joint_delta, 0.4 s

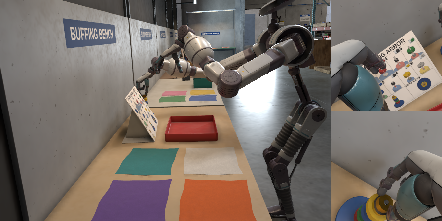R joints 83 15 -37 58 27 -72 21, 1005 -157 177, 0 -1 -100, 100 1 0, 3, tips 4 42 153, 38 76 155, 9 55 88. L joints 84 32 -39 106 41 -104 42, 776 151 376, 0 0 -100, -100 0 0, 119, tips 22 14 152, 30 -130 154, 6 -130 154. Torso joints 489. Base. Camera 615 2005 586, 10 -96 -24, -99 -9 -5

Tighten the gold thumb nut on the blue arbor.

R500500500500500500500497t518501498i488499498m500500499 B500500500
